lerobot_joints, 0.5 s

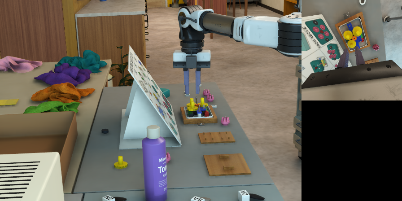R joints -55 85 89 126 94 93 42, 627 -55 96, 0 0 -100, -92 39 0, 20. Torso joints 576. Base. Camera 1100 1297 497, -23 -93 -29, -97 26 -4
{"j1.pos": -54.9, "j2.pos": 85.4, "j3.pos": 89.4, "j4.pos": 125.9, "j5.pos": 93.5, "j6.pos": 93.0, "j7.pos": 42.1, "grip.pos": 19, "t1.pos": 575.8, "forward.pos": 0.0, "left.pos": 0.0, "turn_left.pos": 0.0}

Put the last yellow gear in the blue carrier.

{"j1.pos": -54.9, "j2.pos": 85.4, "j3.pos": 89.3, "j4.pos": 125.8, "j5.pos": 93.4, "j6.pos": 93.0, "j7.pos": 42.1, "grip.pos": 19, "t1.pos": 575.8, "forward.pos": 2.9, "left.pos": 8.9, "turn_left.pos": 0.0}
